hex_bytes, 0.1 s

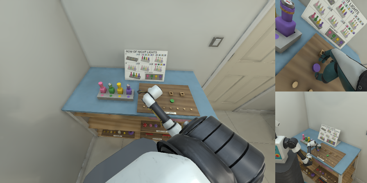R 102 635 479, 0 100 0, 7 0 100, 42, tips 15 19 124, 23 75 126, 6 76 125, -10 40 66, -21 39 60. Base. Head -32 49. Camera 680, 0 76 65, 100 0 0

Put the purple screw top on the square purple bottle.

80080381C800800800920800800800800800800800800800800800800800800800800800800800800
